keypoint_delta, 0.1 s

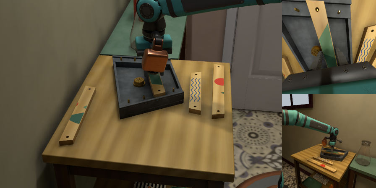R 28 623 1112, 0 100 0, 99 0 12, 42. Camera 679, -1 54 84, 100 2 0

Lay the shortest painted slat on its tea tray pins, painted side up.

R500487501500500499500500499
